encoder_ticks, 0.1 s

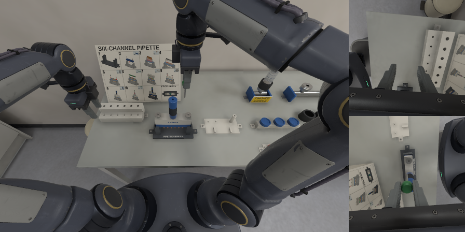R joints -37 15 0 78 -16 99 -48, 382 -79 1104, 0 0 -100, -100 9 0, 22. L joints 32 8 40 100 -25 79 -81, 396 265 977, 0 0 -100, 100 -9 0, 42. Torso joints 405. Base. Head -6 55. Camera 43 -6 1408, 56 -6 -82, -10 -100 0
1623,2224,2045,2936,1865,3170,1498,22,2417,2135,2509,3183,1761,2941,1123,42,405,0,0,2048,1984,2678

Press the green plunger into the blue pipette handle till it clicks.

1592,2262,2062,2884,1871,3196,1541,0,2418,2135,2509,3183,1762,2941,1122,43,405,0,0,2048,1985,2678
